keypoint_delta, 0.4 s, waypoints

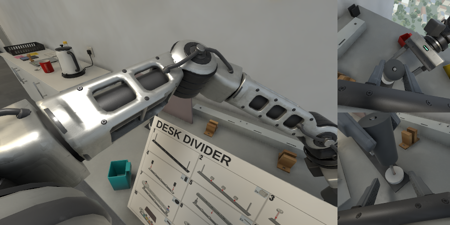R 449 449 127, -33 58 75, 91 0 41, 68. L 436 361 161, 66 71 -25, -35 0 -94, 39. Base. Head 36 38. Camera 1252, 0 62 79, 100 0 0

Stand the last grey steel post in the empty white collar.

R500499500500501500500501500 L499551499503499508498499495 E500500
